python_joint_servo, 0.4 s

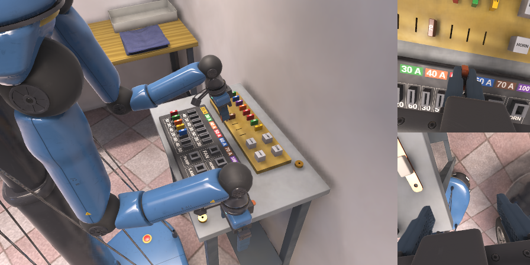R joints 14 -9 117 0 -107 -14, 363 -284 66, 0 0 -100, 0 -100 0, 94. L joints -14 8 104 -3 -101 13, 513 121 110, 21 0 -98, 0 -100 0, 8. Torso joints 790. Base. Camera 188 -635 806, 20 70 -69, 94 -34 -7
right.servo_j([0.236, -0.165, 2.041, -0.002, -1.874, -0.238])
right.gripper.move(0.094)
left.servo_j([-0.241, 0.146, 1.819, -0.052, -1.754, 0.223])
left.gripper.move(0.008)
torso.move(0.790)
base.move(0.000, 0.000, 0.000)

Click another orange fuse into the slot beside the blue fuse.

left.servo_j([-0.312, -0.103, 2.102, -0.066, -1.799, 0.288])
left.gripper.move(0.000)
